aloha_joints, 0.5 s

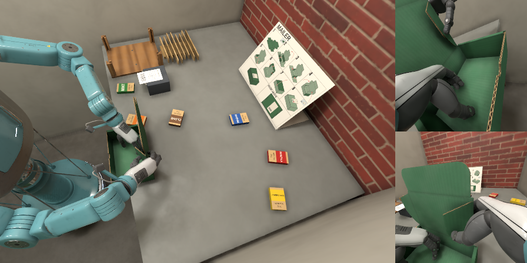R joints 51 12 -10 77 61 -73 12, 634 -99 923, -12 72 -68, 97 24 9, 25, tips 15 27 123, 21 65 125, 4 67 124. L joints 72 23 -81 89 47 -52 45, 554 -2 798, -7 -15 -99, -87 49 -1, 56, tips 15 -10 124, 21 -81 125, 4 -83 124. Torso joints 244. Base. Camera 757 -407 1617, 10 49 -87, 99 -11 5
[1.264, 0.400, -1.408, 1.551, 0.817, -0.911, 0.779, 0.59, 0.015, -0.010, 0.124, 0.021, -0.081, 0.125, 0.004, -0.083, 0.124, 0.898, 0.215, -0.171, 1.347, 1.064, -1.269, 0.203, 0.26, 0.015, 0.027, 0.123, 0.021, 0.065, 0.125, 0.004, 0.067, 0.124, 0.244, 0.000, 0.000, 0.000]

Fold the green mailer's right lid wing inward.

[1.249, 0.399, -1.416, 1.534, 0.819, -0.899, 0.774, 0.57, 0.015, -0.012, 0.124, 0.021, -0.081, 0.125, 0.004, -0.082, 0.125, 0.941, 0.217, -0.230, 1.294, 1.043, -1.221, 0.276, 0.08, 0.016, 0.038, 0.121, 0.020, 0.058, 0.123, 0.004, 0.062, 0.123, 0.244, 0.000, 0.000, 0.000]
